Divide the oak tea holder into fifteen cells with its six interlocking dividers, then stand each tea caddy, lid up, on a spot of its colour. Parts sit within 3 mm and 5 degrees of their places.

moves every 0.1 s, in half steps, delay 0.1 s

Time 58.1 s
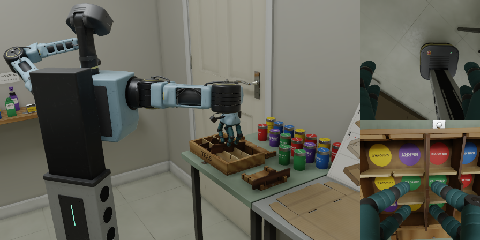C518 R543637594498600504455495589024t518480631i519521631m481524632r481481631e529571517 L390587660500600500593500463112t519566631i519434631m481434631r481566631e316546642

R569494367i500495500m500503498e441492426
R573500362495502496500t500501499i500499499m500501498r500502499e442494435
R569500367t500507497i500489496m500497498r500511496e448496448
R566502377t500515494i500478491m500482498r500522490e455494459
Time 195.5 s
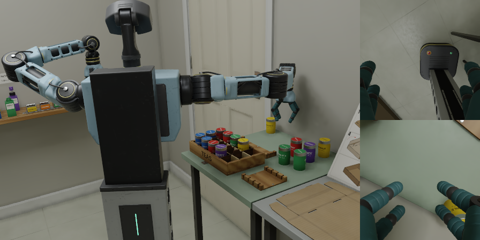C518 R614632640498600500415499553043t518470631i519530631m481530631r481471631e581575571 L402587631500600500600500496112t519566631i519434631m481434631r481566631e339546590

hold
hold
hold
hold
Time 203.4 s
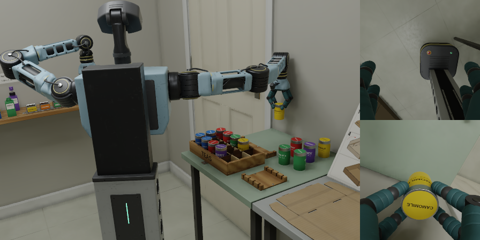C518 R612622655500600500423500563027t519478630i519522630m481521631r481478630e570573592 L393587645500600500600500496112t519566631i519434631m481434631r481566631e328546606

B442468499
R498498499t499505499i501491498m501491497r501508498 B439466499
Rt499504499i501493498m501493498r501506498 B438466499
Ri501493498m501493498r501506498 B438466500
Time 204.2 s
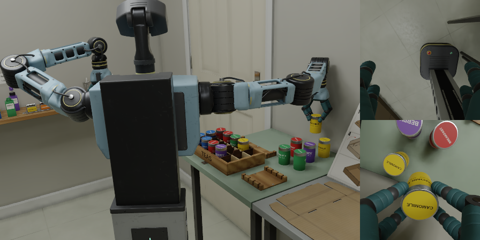C518 R637622604500600500423500564027t519478630i519522630m481522631r481478630e594574543 L418587596500600500600500496112t519566631i519434631m481434631r481566631e353546558

Ri501489497m501488496r501511497 B464480500
Ri501489497m501488497r501511497 B472485500
Rt499507498i501489496m501488496r501511496 B482490499
Rt499508498i501488496m501488496r501512496 B492495499
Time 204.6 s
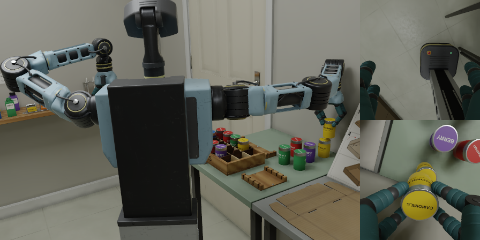C518 R644622590500600500423500564027t519478630i519522630m481521630r481478630e602574528 L425587581500600500600500496112t519566631i519434631m481434631r481566631e361546542

Rt499509498i501487496m501486496r501514496
Ri501487496m501486495r501514496
Ri501487496m501486495r501513496
Ri501487496m501487495r501512496
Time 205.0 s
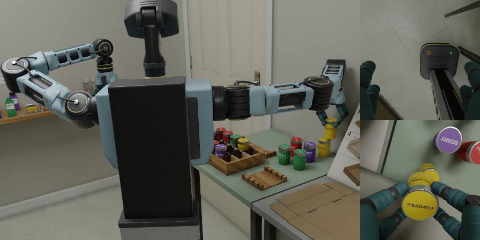C518 R644622590500600500423500564027t518478631i519521630m481521630r481478630e603574525 L425588581500600500600500496112t519566631i519434631m481434631r481566631e362546540

Rt500507498i501489497m501488496r501511497
Ri501489497m501489497r501511497
Ri501490497m501489497r501510497
Ri501490497m501489497r501510497
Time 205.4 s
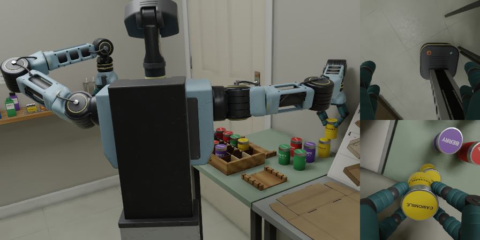C518 R645622589500600500423500564027t519478631i519522630m481521630r481478630e603574525 L426587581500600500600500496112t519566631i519434631m481434631r481566631e362545540

Ri501490497m501489497r501510497
Ri501490497m501489497r501510497
Ri501490497m501489497r501510497
Ri501490497m501489497r501510497
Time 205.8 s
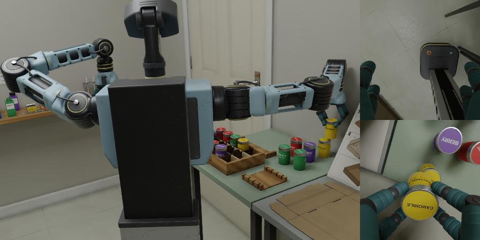C518 R645622589500600500423500564027t519478631i519522630m481521630r481478630e603574525 L426587581500600500600500496112t519566631i519434631m481434631r481566631e362545540

R486494497500496500500t500506498i501490497m501490497r501509497
R462488493500486500500i501490497m501490497r501509497
R430482488500476500500i501490497m501490497r501509497
R398482482500468500500t499507498i501489497m501488496r501511497
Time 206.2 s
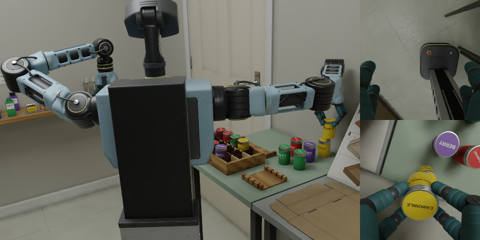C518 R643622589500600500421500562027t519478630i519522630m481521630r481478630e603573524 L426587581500600500600500496112t519566631i519434631m481434631r481566631e362545540

R374484477499464502500t499508498i501487496m501487496r501513497
R362488475499462502500t499509498i501487496m501486496r501513497
R360490477499460502500i501487496m501486496r501513496
R360494477499458502500t500508498i501488496m501487496r501512496
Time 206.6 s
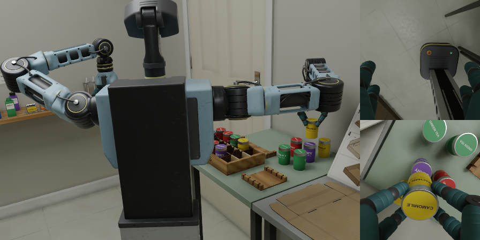C518 R621619586501600500409501542027t518478630i519522630m481521630r481478631e605571512 L426587581500600500600500496112t519566631i519434631m481434631r481566631e362545540

R360494477499456504500t500507498i501489497m501488496r501511497
R360496477499456504500t500506498i501490497m501490497r501509497
R360496477499454504500i501491497m501491497r501508497
R360500477499454504500t499505499i501492498m501491498r501508498
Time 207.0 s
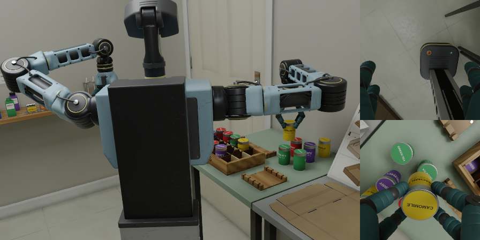C518 R597618582500600500402500518027t519478630i519522630m481521631r481478631e605570507 L426587581500600500600500496112t519566631i519434631m481434631r481566631e362545540

R362502477499454504500i501491497m501491497r501509497
R362504477499456504500t499507498i501490497m501489496r501510497
R362508477499456502500i501490497m501489497r501510497
R360512477499456502500t500507498i501491497m501490497r501510497
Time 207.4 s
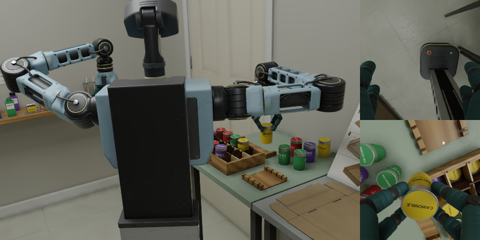C518 R573619579500600499400500492027t518478631i519522630m481521630r481478630e605570509 L426587581500600500600500496112t519566631i519434631m481434631r481566631e362545540

R362518477499458502500i501490497m501490497r501510497
R363524480499460502500i501490497m501489497r501510497e486524582
R375532482499464502500i501490497m501489497r501510497
R398540483499466502500i501490497m501489497r501510497
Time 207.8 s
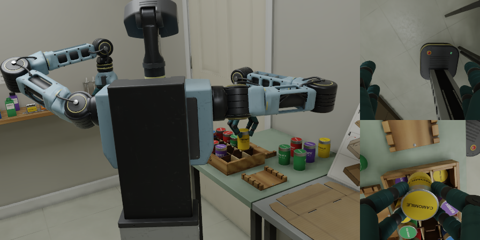C518 R550623575500600499405500468027t519478631i519522630m481521630r481478630e604574520 L425587581500600500600500496112t519566631i519434631m481434631r481566631e362545540

R428540488499472502500i501490497m501489497r501510497
R461526491499482502500i501490497m501489497r501510497
Ri501490497m501489497r501510497
R497502497i501490497m501489497r501510497
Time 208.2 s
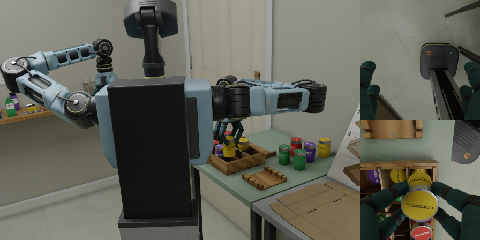C518 R538629574500600498411499454027t519478631i519522630m481521630r481478630e601578531 L425587581500600500600500496112t519566631i519434631m481434631r481566631e362545540

R499500497i501490497m501489497r501510497
Ri501490497m501489497r502510497
R498508499i502490497m502490497r502510497
R498530499502500501500i502490497m502490497r502510497
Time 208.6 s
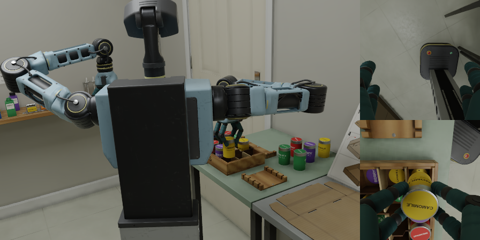C518 R538629574499600498411499454027t519478631i519522630m481521631r481478630e601578531 L425587581500600500600500496112t519566631i519434631m481434631r481566631e362545540

R499550497503500499500i502490497m502490497r502510497
R499562497i502490497m502490497r502510497
R499556497i502490497m502490497r502510497
R501542498i502490497m502490497r502510497
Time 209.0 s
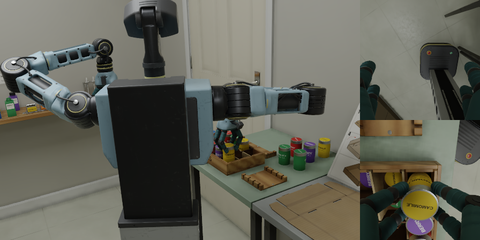C518 R538637574500600499411500454027t519478631i519522630m481521631r481478630e601580531 L425587581500600500600500496112t519566631i519434631m481434631r481566631e362545540

R501526498t500504499i501495498m501494498r501505498
R501512498t500501500i500499500m500499500r500501500
Rt500498500i500502500m500502500r500498500
R499496497t500496500i500504500m500504500r500496500
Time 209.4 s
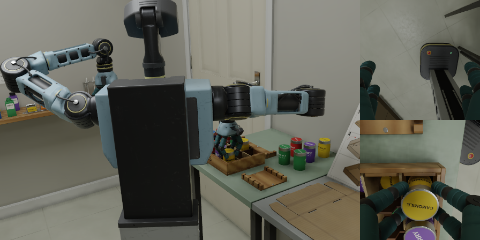C518 R538642574500600499411500454029t519478631i519523630m481522631r481477630e600582530 L425587581500600500600500496112t519566631i519434631m481434631r481566631e362545540

R499490497t500493500i500506500m500507500r500493500
R501478498t500493500i500506500m500507500r500493500
R501476498t500496500r500496500
Rm500502500
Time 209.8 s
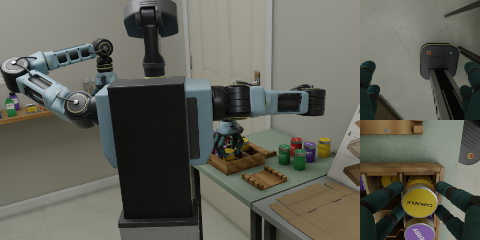C518 R538640574500600499411500454041t519471631i519528630m481529631r481471631e600582530 L425587581500600500600500496112t519566631i519434631m481434631r481566631e362545540

hold
Ri500501501
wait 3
Rr500500501
R501498498
hold
hold
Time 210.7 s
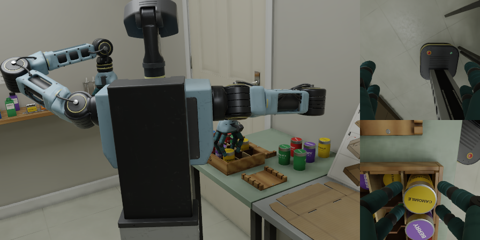C518 R538638574500600499411500454044t519470631i519530631m481530631r481470631e601581530 L425587581500600500600500496112t519566631i519434631m481434631r481566631e362545540

R508474496
R522452497500502500500
R560448493502508501500
R597466489500518500500
R625484486500526500500
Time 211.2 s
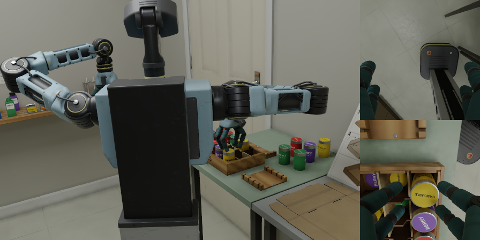C518 R542633574500600500411500455044t519470631i519530631m481530631r481470631e602578527 L425587581500600500600500496112t519566631i519434631m481434631r481566631e362545540

R636494486500530500500
R638498487500532500500
R638500487501534498500
R638500487501534498500e495474424
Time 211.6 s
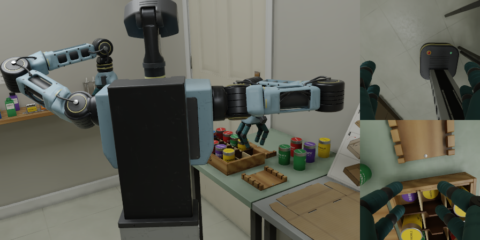C518 R564631571499600500405499470044t519470631i519530631m481530631r481470631e605570507 L426587581500600500600500496112t519566631i519434631m481434631r481566631e362545540

R638502487501536498500e493480436
R636506486501534498500e492490455
R634510487501534498500
R618514488501530498500
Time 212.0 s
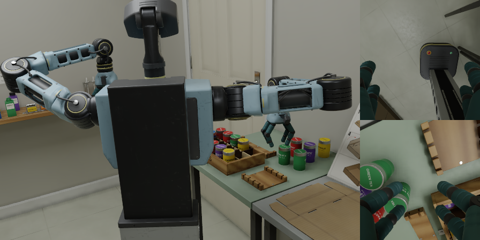C518 R588631569499600500400499490044t519470631i519530631m481530631r481470631e604566495 L425587581500600500600500496112t519566631i519434631m481434631r481566631e362546540

R594518491501526498500
R558514493499518497500
R527508497
hold
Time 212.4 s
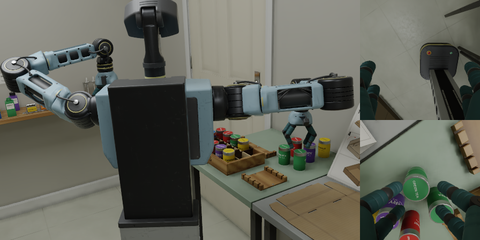C518 R605634568499600501400499505044t519470631i519530631m481530631r481470631e604565492 L426587581500600500600500496112t519566631i519434631m481434631r481566631e362545540

hold
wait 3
R496498499
hold
hold
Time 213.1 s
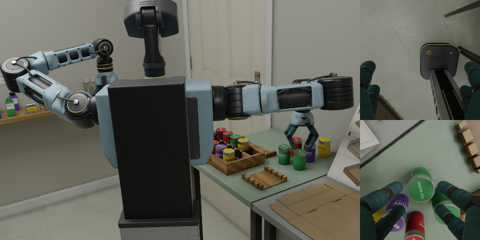C518 R607634568500600500400500508044t519470631i519530631m481530631r481470631e604565493 L426587581500600500600500496112t519566631i519434631m481434631r481566631e362545540

hold
R499520497
R499538497
R499548497
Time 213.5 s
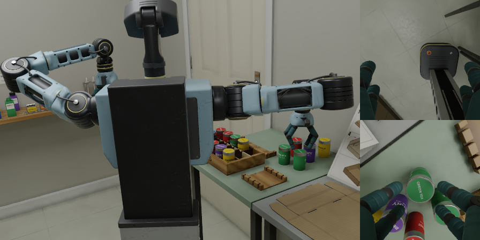C518 R607636568500600500400500508044t519470631i519530631m481530631r481470631e604565493 L426587581500600500600500496112t519566631i519434631m481434631r481566631e362545540

R498540499t500504501i500494500m500496501r500506500
R499526497
R499514497t500505500m500495500
Rt500505500i500495500m500495500r500504500
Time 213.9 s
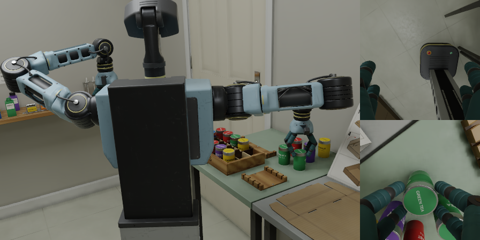C518 R607643568500600500400500508036t519473631i519526631m481527631r481475631e604566495 L426587581500600500600500496112t519566631i519434631m481434631r481566631e362545540

Rt500507498i500490497m500491497r500510497
Rt500512496i500481493m500482494r500519493
Ri500482494r500518494
Rt500508497i500485495m500487496r500514495
